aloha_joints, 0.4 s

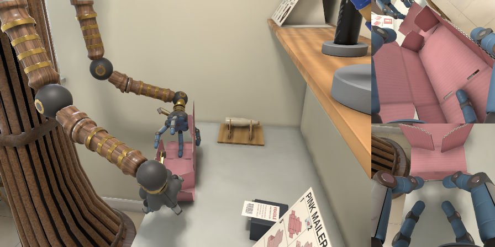R joints 14 15 12 63 32 -99 13, 564 -264 839, -7 65 -76, 76 -45 -47, 55, tips 0 -37 178, 37 0 179, 0 38 179, -37 0 179. L joints -52 3 72 69 57 -91 -30, 524 108 852, 12 -88 -47, -99 -8 -11, 171, tips 0 96 179, 94 0 179, 0 -95 179, -87 0 179. Torso joints 630. Base. Camera 804 -1079 1490, -18 90 -40, 98 19 -2
[-0.899, 0.060, 1.259, 1.207, 0.989, -1.582, -0.527, 0.88, 0.000, 0.096, 0.179, 0.094, 0.000, 0.179, 0.000, -0.095, 0.179, -0.087, 0.000, 0.179, 0.242, 0.257, 0.203, 1.095, 0.552, -1.732, 0.230, 0.28, 0.000, -0.037, 0.178, 0.037, 0.000, 0.179, 0.000, 0.038, 0.179, -0.037, 0.000, 0.179, 0.630, 0.000, 0.000, 0.000]

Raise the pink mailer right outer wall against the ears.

[-0.841, 0.103, 1.279, 1.138, 0.953, -1.619, -0.598, 0.86, 0.000, 0.095, 0.178, 0.094, 0.000, 0.179, 0.001, -0.092, 0.179, -0.139, -0.001, 0.159, 0.211, 0.302, 0.225, 0.859, 0.669, -1.647, 0.151, 0.05, 0.000, -0.018, 0.171, 0.009, 0.000, 0.167, 0.000, 0.011, 0.166, -0.010, 0.000, 0.166, 0.628, 0.000, 0.000, 0.000]
